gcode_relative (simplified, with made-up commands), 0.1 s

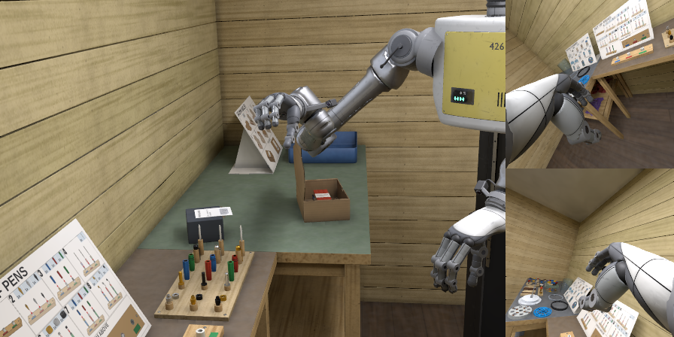R 641 -190 426, 65 53 -54, 65 -2 76, 55, tips 13 15 134, 25 86 136, 7 86 135, -11 87 131. L 600 229 195, 20 -4 -98, -96 20 -20, 61, tips 12 -12 134, 25 -89 135, 7 -90 135, -11 -90 131. Base. Camera 1539 760 720, -63 -73 -27, -75 66 -5

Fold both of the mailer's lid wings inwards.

T1 G91 G1 X0.7 Y0.0 Z-12.3 A-4.1 B2.5 C-0.9 S55.2
T2 G91 G1 X0.0 Y0.0 Z0.0 A0.0 B0.0 C0.0 S61.9
